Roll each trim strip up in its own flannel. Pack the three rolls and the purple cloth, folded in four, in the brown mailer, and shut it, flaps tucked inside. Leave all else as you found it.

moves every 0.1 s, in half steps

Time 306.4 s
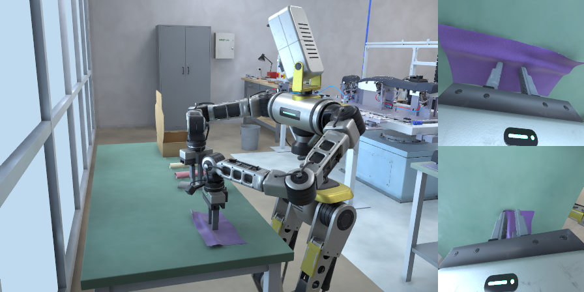C514 R480618581501600500586499550018e478566653 L496642544500600500472500596036e557591506

L499510498
hold
hold
hold
hold
L500502500
L500506500
L500508500
L500510500
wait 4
L500510500502500499493
hold
hold
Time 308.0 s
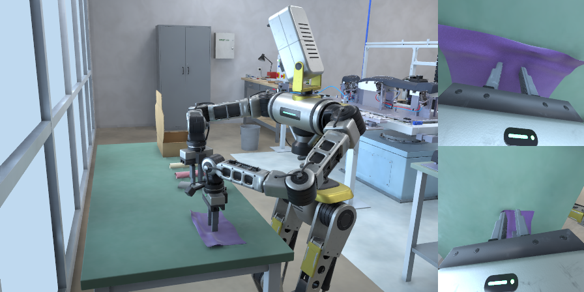C514 R480618581501600500586500550018e478566653 L496642543500600500472500596036e557592506

L502510499500500500504
hold
L502510499501500497493
hold
hold
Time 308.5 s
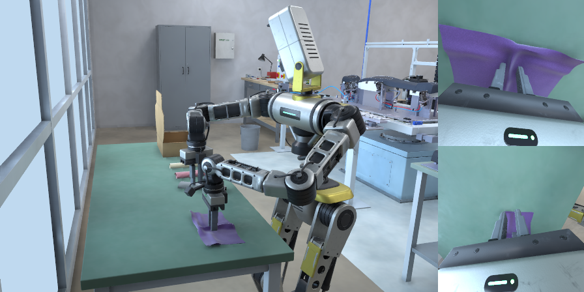C514 R480618581501600500586500550018e478566653 L495642543500600500473500596024e557592506

L503510501500500500493
hold
L502510499500498500493
hold
L502510499502500499496
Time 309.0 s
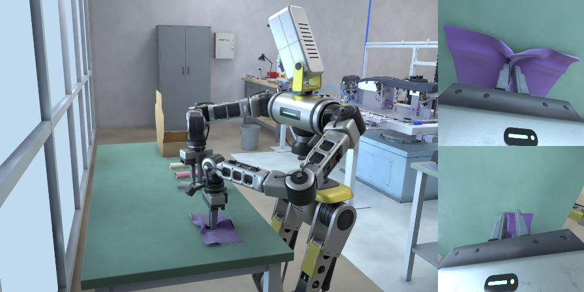C514 R480618581501600500586500550018e478566653 L495642544499600500472500596011e557592506

hold
L502510499499500498497
L503510501499500498500
hold
hold
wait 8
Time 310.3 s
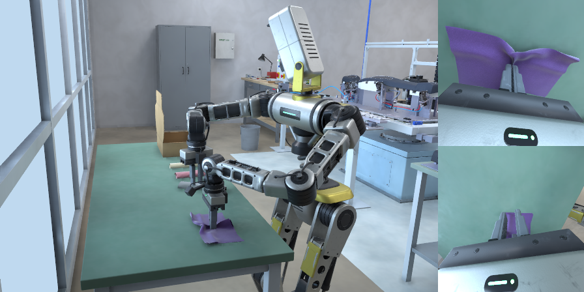C514 R480618581501600500586500550018e478566653 L495642543500600500472500596002e557592506

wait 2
L500500500
L502500499
L502490499
L503478501
L500470500
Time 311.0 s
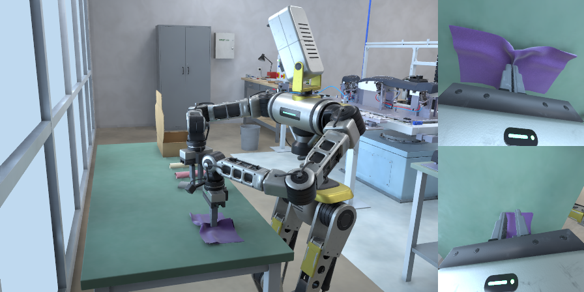C514 R480618581501600500586499550018e478566653 L496639544500600500472500596002e557591506

L500468500
L503464501502500499500
L503462501
L503458501
L504454501e492470488
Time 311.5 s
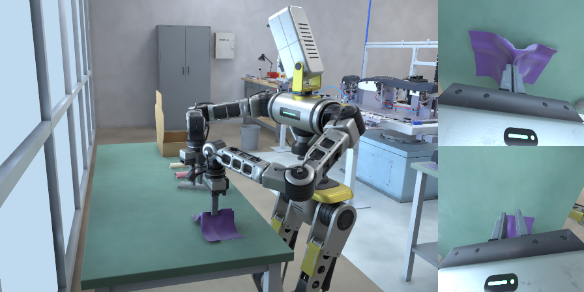C514 R480618581501600500586499550018e478566653 L496629544500600501472499596002e556588504

L506454500e490458482
L504452501e490454482
L505454502e492456484
L507454502e493454486
L507456502e494454487
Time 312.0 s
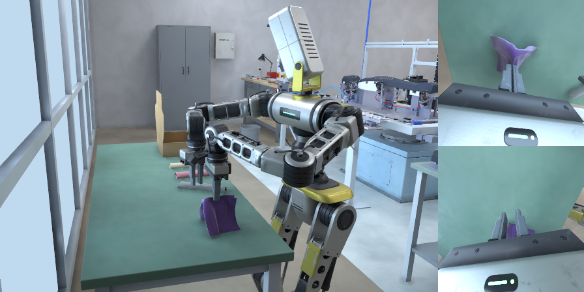C514 R480618581501600500586499550018e478566653 L498616544500600501472499596002e554576500

L507456502e492454490
L505466502e497462491
L504474501e498474494
L502486499e501486496
L500496500
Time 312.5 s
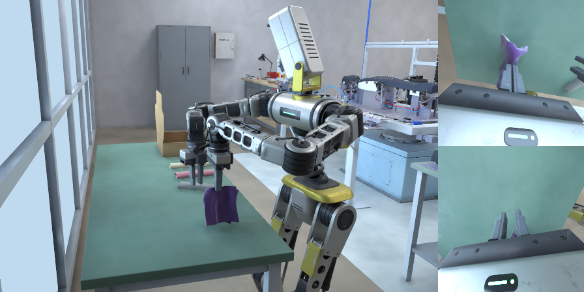C514 R480618581501600500586499550018e478566653 L499609544500600501472499596002e553567498

hold
hold
hold
hold
hold
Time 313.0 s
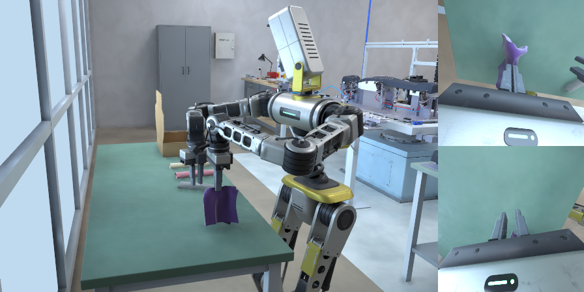C514 R480618581501600500586499550018e478566653 L499609545500600501472499596002e553567498

hold
hold
hold
hold
hold
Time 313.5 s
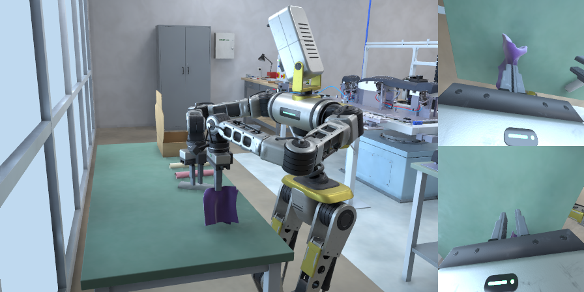C514 R480618581501600500586499550018e478566653 L499609545500600501472499596002e553567498

hold
hold
hold
hold
hold
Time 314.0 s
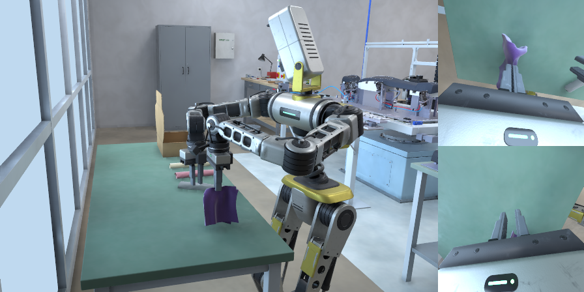C514 R480618581501600500586499550018e478566653 L499609545500600501472499596002e553567498

hold
hold
R500500513501494502534 L502494499
R501500527501486502500 L503486497500498500500
R502500544500476500500 L507476496500496500500e502476493
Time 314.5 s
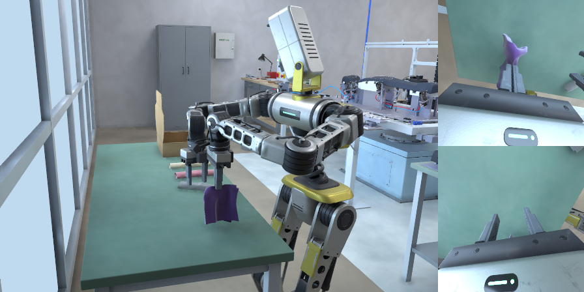C514 R480618585500600500583500556052e478566656 L500607544500600501471499596002e553567497

R502502556500470500500 L509472495500496500500e503466490
R502504563500470500500 L509470495498496501500e507472489
R502504563500470500500 L511470496500496500500e506478492
R502504563500468500500 L511468494499496498500e506470492
R503506564502468499500 L508470493499494498500e506462492
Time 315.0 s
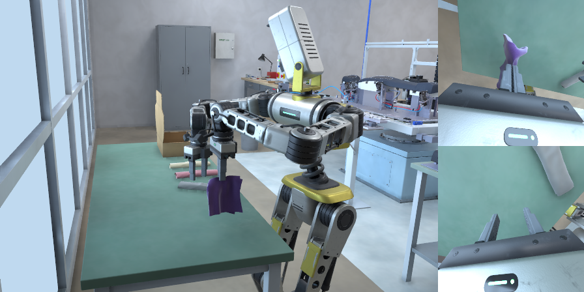C514 R481618602499600500562501578052e481565672 L502599543500600500467500595002e554559495

R504508566502468499500 L509470495500494500500
R504512568500468500500 L509470495500496500500
R504520568500468500500 L509468495500496500500e505474496
R505528570500470500500 L511470494500496500500e512462492
R505534570502470499500 L511470494498496501500e509466495
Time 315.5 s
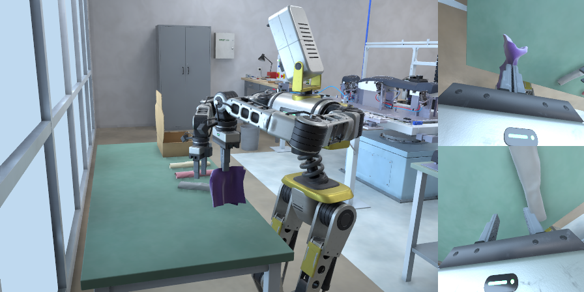C514 R482624620499600500537501593052e489564690 L505591541500600500463500593002e557550493

R507536570502470499500 L509470495500496500500e504482499
R503532558500474500500 L507476496500496500500e504486499
R504524543500482500500 L505484496
R501512523500490500500 L504492499500498500500
hold
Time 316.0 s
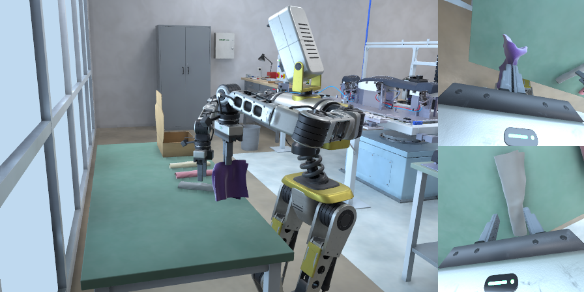C514 R483630632499600500520501598052e498563702 L507586540500600500461500592002e558547492

hold
hold
hold
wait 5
R501508504
R501514508500502500500
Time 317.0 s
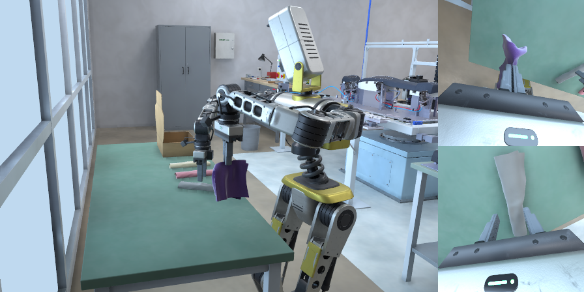C514 R483631632500600500520500598052e498563702 L506586540500600500461500592002e558547492

R501522510502504499500
R501526510502504499500
R503528508
R501526504
R501526502
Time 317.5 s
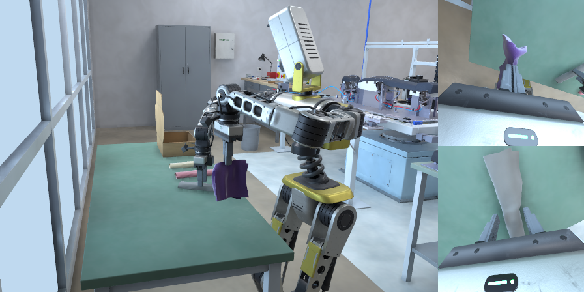C514 R483637634500600501522499597052e498564702 L507586541500600500461500592002e558547492

R501524502
R500518500
R500514500
hold
R500502500
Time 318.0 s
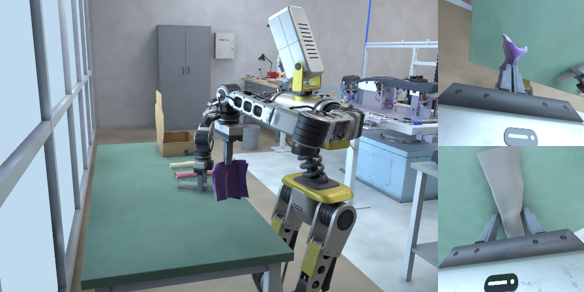C514 R483642634500600501522499597052e498566701 L506586540500600500461500592002e558547492

hold
hold
R500500500500500500493
hold
R500500500500500500493
hold
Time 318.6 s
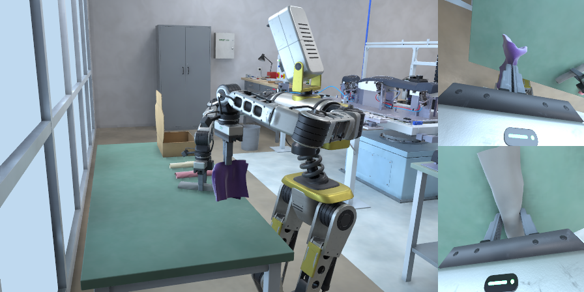C514 R483642634500600501522499597038e498566701 L506586540500600500461500592002e558547492

R500500500500500500493
hold
R500500500500500500493
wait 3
R500500500500500500493
hold
hold
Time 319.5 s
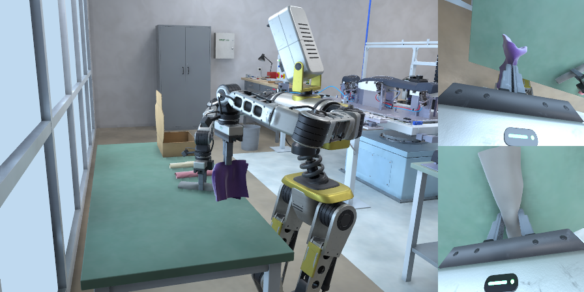C514 R483642634500600501522499597030e498566701 L507586540500600500461500592002e558547492

R500488500500502500500
R500474500
R499460498497502499500
R501452497497504499500
R501448497500508500500
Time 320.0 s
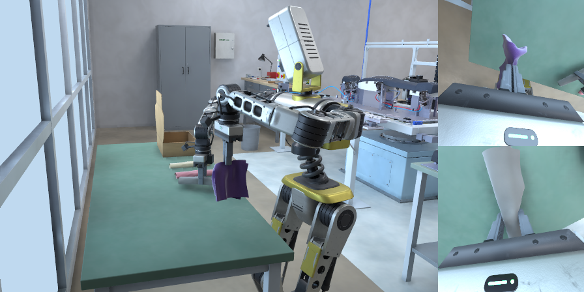C514 R483634634500600499524500597029e499563703 L506586540500600500461500592002e558547492

R501450496500512500500
R501452491500520500500
R503454484500526500500
R506456475500530500500
R508458468500530500500
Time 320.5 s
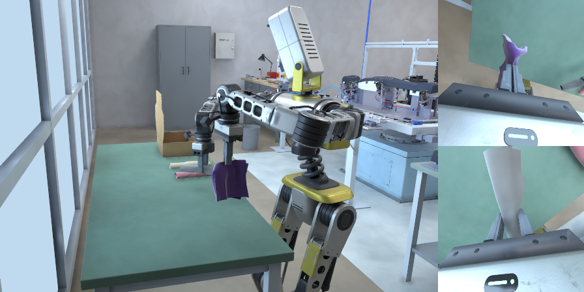C514 R484621631500600499543501590029e497561702 L506586541500600500461500592002e558547492

R507458459500530500500e469490466
R508458451500530500500e464492455
R510460444499530498500 L499498498
R513464439499530498500
R513464432500532500500
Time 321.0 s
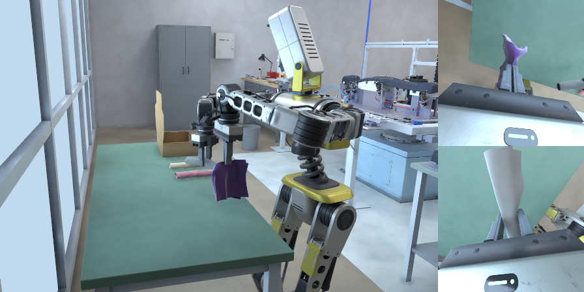C514 R487610617500600499567500574029e488560689 L506586540500600500461500592002e558547492

R515466432500530500500
R513474440500524500500
R510484456500516500500
R504492475500508500500
hold
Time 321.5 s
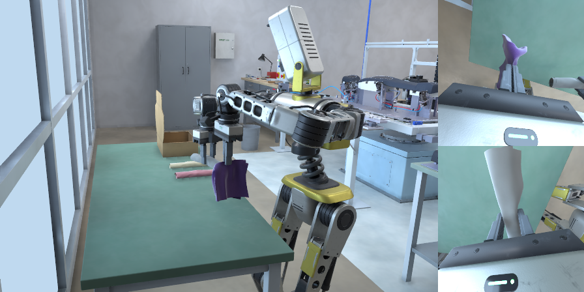C514 R490604603500600500580500560029e481559674 L506586540500600500461500592002e558547492

hold
hold
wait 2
B500500502
R500500500500502500500 B500500505
B499500508
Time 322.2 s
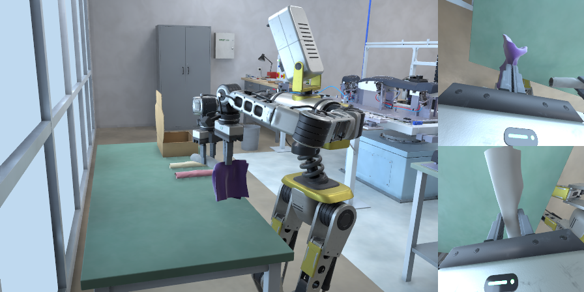C514 R490604603500600500580500560029e481559674 L507586540500600500460500592002e559547492

B499500510
B499500511
B499500513
B499500515
B499500516
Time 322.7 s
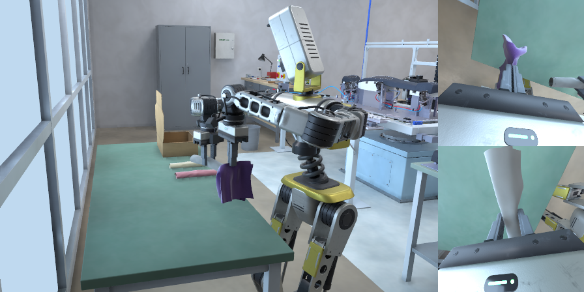C514 R490604598500600500577500564029e478559669 L511586536500600500456500590002e565547491

B499500516
B499500517
B499500517
B499500516
B499500515
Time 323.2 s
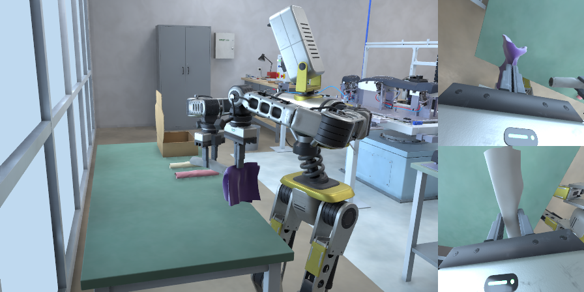C514 R492604593500600500573500568029e475559662 L516586532500600500451500587002e572547490

B499500515
B499500513
B499500511
B499500509
B499500507
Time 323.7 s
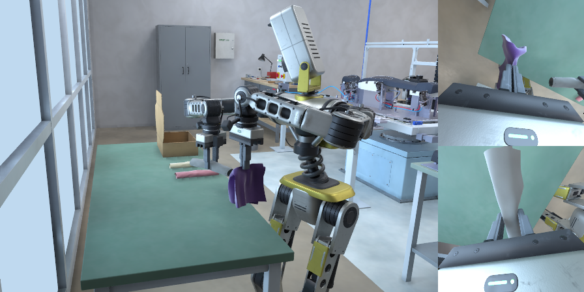C514 R493604588500600500570500572029e473559657 L520586529500600500447500585002e578547490

B500500505
hold
B500500502
B500500503
B499500505
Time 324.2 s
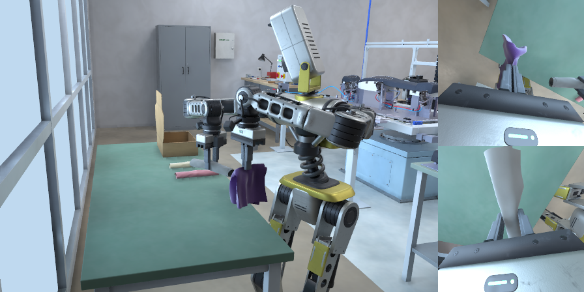C514 R493604587500600500569500573029e472559656 L521586528500600500445500584002e580547490

B499500508
B499500511
B499500513
B499500514
B499500515
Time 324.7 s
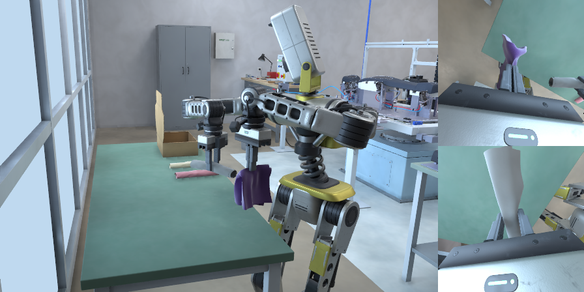C514 R495604584500600500566500575029e471559651 L525586526500600500442500582002e585547490

B499500516
B499500517
B499500517
B499500516
B499500515
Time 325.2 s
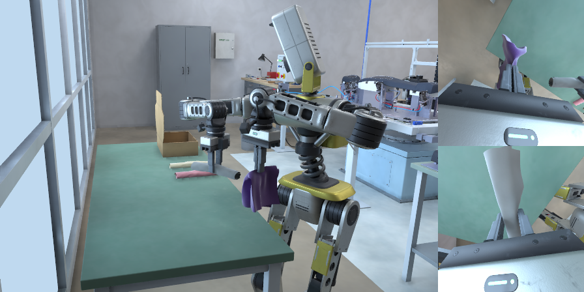C514 R497604578500600500561500579029e469559644 L530586522500600500437500578002e593547490

B499500514
B499500513
B499500511
B499500509
B500500506
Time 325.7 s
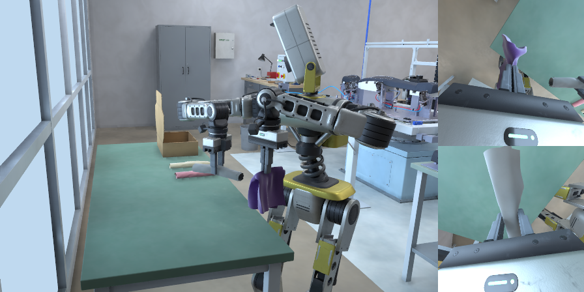C514 R499604574500600500557500582029e468559639 L535586520500600500434500575002e599547491

B500500503
hold
B500500502
B500500505
B499500507
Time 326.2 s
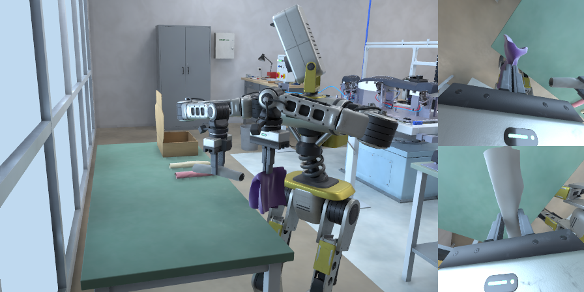C514 R499604573500600500556500583029e468559637 L536586519500600500433500574002e600547491

B499500509
B499500511
B499500513
B499500515
B499500516
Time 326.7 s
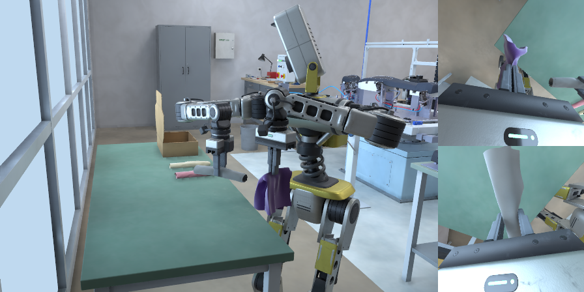C514 R501604570500600500552500585029e467559632 L540586517500600500430500571002e606547492

B499500517
B499500517
B499500517
B499500516
B499500515
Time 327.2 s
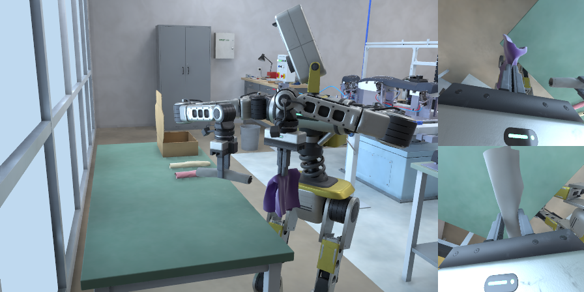C514 R504604564500600500547500588029e466559625 L546586515500600500425500566002e614547493

B499500514
B499500512
B499500511
B499500509
B500500506
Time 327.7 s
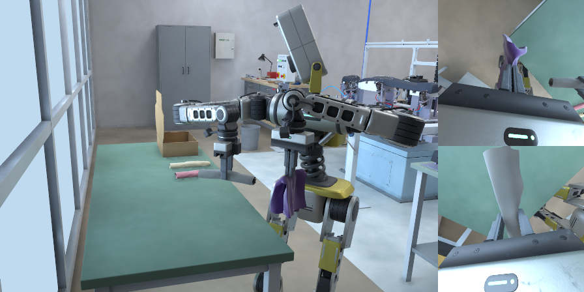C514 R507604561500600500543500590029e466559620 L551586513500600500422500563002e619547495

B500500503
hold
B500500502
B500500504
B499500507
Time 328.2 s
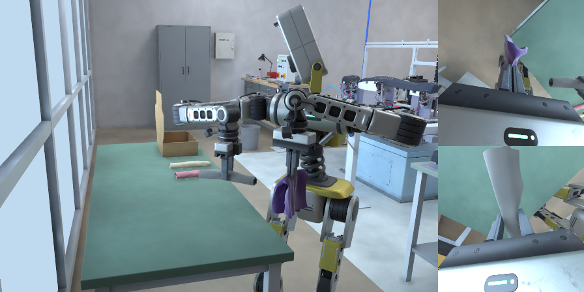C514 R507604560500600500542500591029e466559618 L552586513500600500422500562002e620547495

B499500509
B499500512
B499500513
B499500515
B499500516
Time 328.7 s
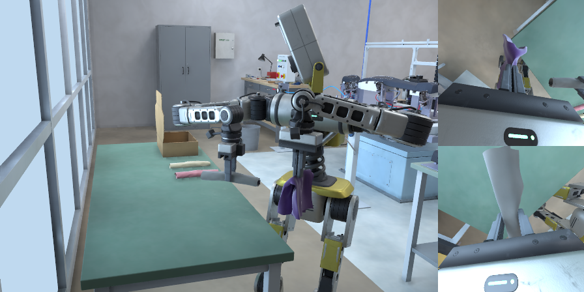C514 R510604557500600500538500593029e466559613 L557586511500600500419500559002e626547497

B499500517
B499500517
B499500516
B499500516
B499500515
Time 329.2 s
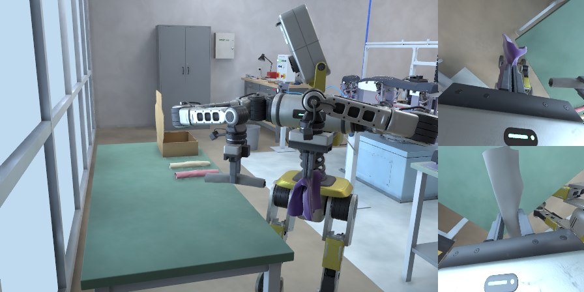C514 R514604552500600500532500595029e466559606 L563586510500600500415500553002e633547500

B499500514
B499500512
B499500511
B499500508
B499500506
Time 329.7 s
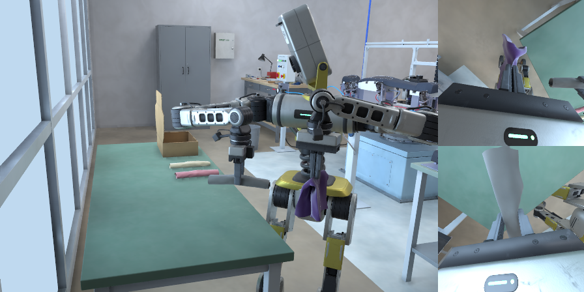C514 R517604549500600500528500596029e467559601 L568586509500600500413500550002e638547502

hold
B500500502
B500500502
B500500504
B500500507
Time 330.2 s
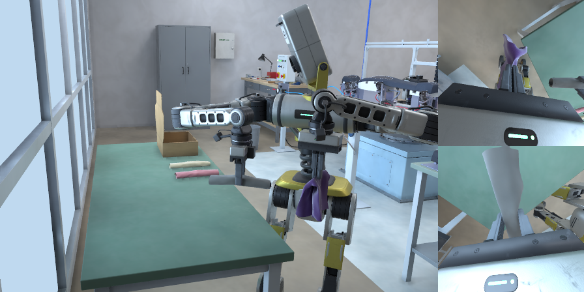C514 R517604548500600500527500596029e467559599 L569586509500600500413500549002e640547503

B499500510
B499500512
B499500513
B499500515
B499500516
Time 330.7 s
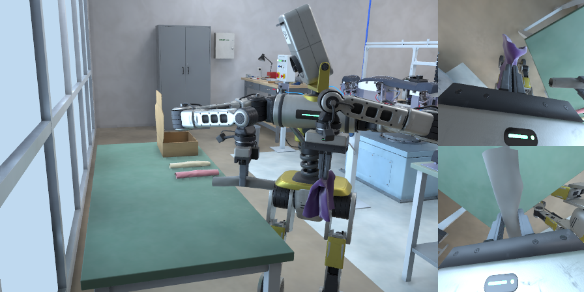C514 R521604545500600500522500597029e468559594 L574586508500600500410500544002e645547506

B499500517
B499500517
B499500517
B499500516
B499500515
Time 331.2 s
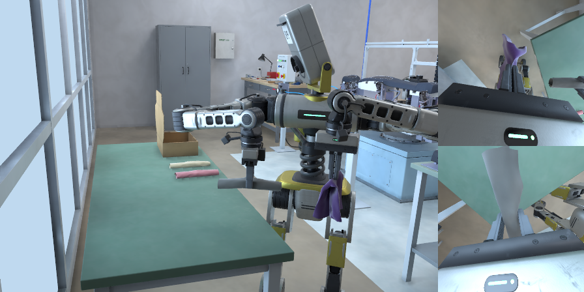C514 R525604542500600500516500599029e470559587 L581586508500600500408500539002e652547510

B499500514
B499500512
B499500510
B499500508
B500500506
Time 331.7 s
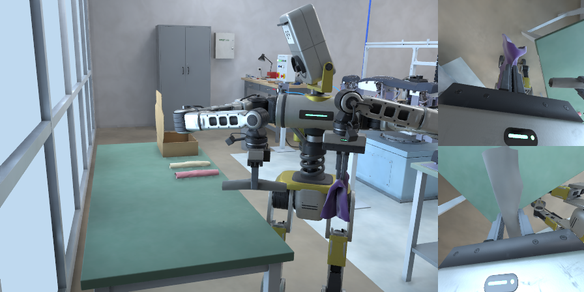C514 R529604539500600500512500599029e471559582 L586586508500600500406500535002e656547513

hold
B500500501
B499500502
B499500505
B500500508
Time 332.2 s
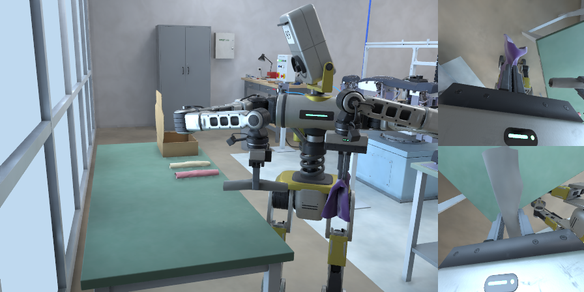C514 R529604539500600500511500599029e471559580 L587586508500600500406500534002e657547514

B500500510
B499500511
B499500513
R501498502 B499500515
B499500516
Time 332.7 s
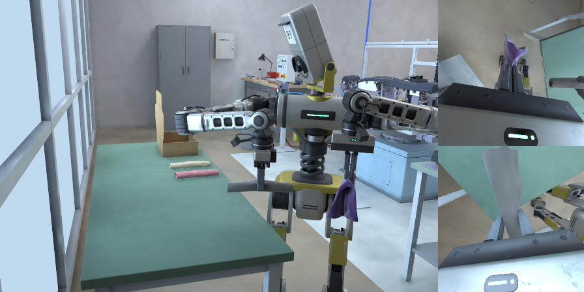C514 R533604536500600500506500600029e473559575 L592586508500600500404500529002e662547517

B499500517
B499500517
B498500516
B498500516
B499500515
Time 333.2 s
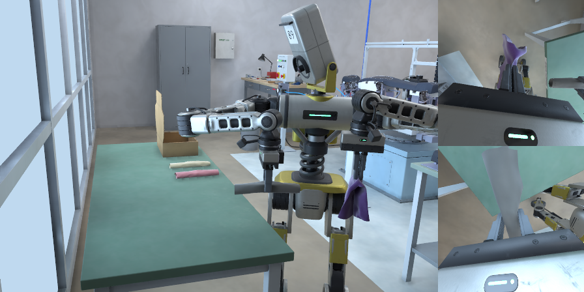C514 R538604533500600500500500600029e476559569 L599586509500600500403500523002e668547522

B499500514
B499500512
B499500510
B500500508
B500500506
